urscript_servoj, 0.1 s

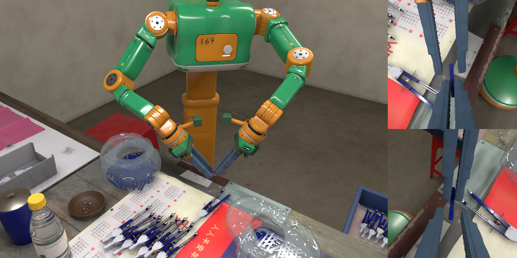R joints 26 41 -45 93 -104 57 -51, 375 -70 816, 17 62 -76, 97 -25 1, 24. L joints 73 13 -103 61 -67 52 -68, 382 -34 825, -13 -48 -87, -97 25 0, 5. Torso joints 813. Camera 1067 -247 1412, -83 16 -53, 18 98 1
servoj([0.4480, 0.7092, -0.7792, 1.6310, -1.8187, 0.9991, -0.8824]) # right
rq_move(178) # right
servoj([1.2760, 0.2230, -1.8022, 1.0715, -1.1660, 0.9107, -1.1868]) # left
rq_move(238) # left
set_torso([0.813])

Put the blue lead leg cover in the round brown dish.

servoj([1.2782, 0.2283, -1.8062, 1.0877, -1.1705, 0.9040, -1.1759]) # left
rq_move(240) # left
